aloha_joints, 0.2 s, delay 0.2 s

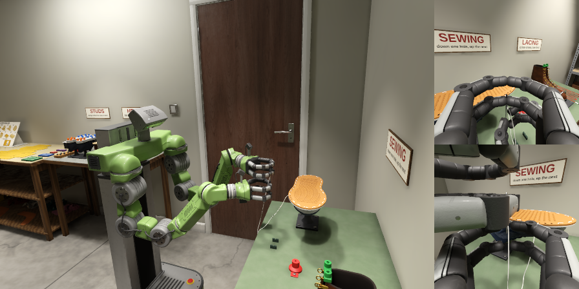R joints -6 -7 76 70 46 -62 88, 674 -38 1000, 88 48 0, 48 -88 0, 12, tips 18 -14 130, 18 14 131, -18 13 131, -18 -13 130. L joints -18 19 56 80 33 -77 107, 674 -43 1076, 88 -47 -1, -47 -88 -1, 0, tips 18 6 132, 18 -5 132, -18 -6 131, -18 7 131. Torso joints 400. Base. Camera 890 -1037 1444, -40 89 -24, 92 40 -5
[-0.315, 0.338, 0.969, 1.394, 0.578, -1.351, 1.861, 0.00, 0.018, 0.006, 0.132, 0.018, -0.005, 0.132, -0.018, -0.006, 0.131, -0.018, 0.007, 0.131, -0.103, -0.127, 1.333, 1.229, 0.803, -1.086, 1.538, 0.09, 0.018, -0.014, 0.130, 0.018, 0.014, 0.131, -0.018, 0.013, 0.131, -0.018, -0.013, 0.130, 0.400, 0.000, 0.000, 0.000]

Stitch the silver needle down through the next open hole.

[-0.313, 0.341, 0.967, 1.391, 0.580, -1.349, 1.858, 0.00, 0.018, 0.001, 0.129, 0.018, 0.003, 0.128, -0.018, 0.000, 0.128, -0.018, 0.000, 0.128, -0.068, -0.206, 1.357, 1.298, 0.847, -1.115, 1.532, 0.09, 0.018, -0.014, 0.130, 0.018, 0.014, 0.131, -0.018, 0.014, 0.130, -0.018, -0.014, 0.130, 0.400, 0.000, 0.000, 0.000]
